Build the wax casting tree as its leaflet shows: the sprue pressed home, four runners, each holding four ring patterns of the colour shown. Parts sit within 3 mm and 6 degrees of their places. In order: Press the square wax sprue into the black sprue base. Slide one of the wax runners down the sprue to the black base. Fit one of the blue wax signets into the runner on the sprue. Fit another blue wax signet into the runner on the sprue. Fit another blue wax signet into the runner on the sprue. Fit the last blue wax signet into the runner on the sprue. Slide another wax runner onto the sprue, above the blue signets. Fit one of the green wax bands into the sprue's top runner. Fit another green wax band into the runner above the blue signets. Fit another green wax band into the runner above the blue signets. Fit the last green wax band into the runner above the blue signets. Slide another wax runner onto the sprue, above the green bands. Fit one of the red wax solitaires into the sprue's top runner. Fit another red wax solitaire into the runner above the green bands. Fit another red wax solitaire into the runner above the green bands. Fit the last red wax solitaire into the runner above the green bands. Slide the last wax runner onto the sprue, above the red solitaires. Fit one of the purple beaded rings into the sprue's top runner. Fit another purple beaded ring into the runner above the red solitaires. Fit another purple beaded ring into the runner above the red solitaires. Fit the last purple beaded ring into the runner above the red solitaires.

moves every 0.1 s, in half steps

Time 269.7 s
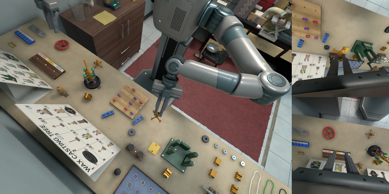C561 R383655434490599486581500442035e413601528 L535662313488587452597500475016e624592320

L389434581500538500500
L379450586500542500500e384468504
L374460590500544500500e384472507
L373466591500544500500
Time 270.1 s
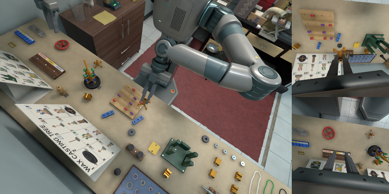C561 R383655434490599486581500442035e413601528 L516652326478587455589499455016e608585320

L371468593502544501500
L371466593500544503500
L371466593500544503500
L373468594500544503500
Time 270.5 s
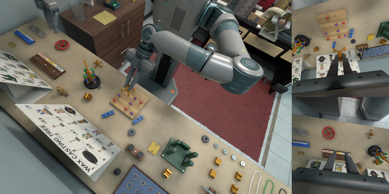C561 R383655434490599486581500442035e413601528 L495647340468587462576499435016e590581323

L371468593502544501500
L371468593502544501500
L371468593502544501500
L373468594500546503500e399496545
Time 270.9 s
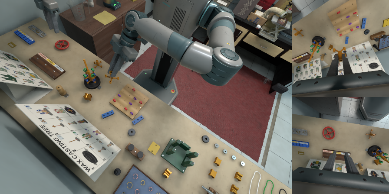C561 R383655434490599486581500442035e413601528 L474641355460587471558500419016e573579329

L373468594500546503500e398502550
L373470594500544503500e399504554
L371476593500544503500e394516560
L378486588500542503500
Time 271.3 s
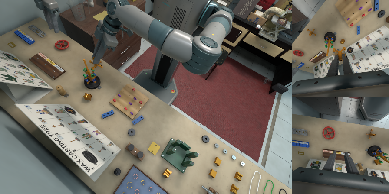C561 R383655434490599486581500442035e413601528 L453637370454587482537500407016e557577338

L390496580500538503500
L416512562500530503500
L448530540
L476536522499510502500
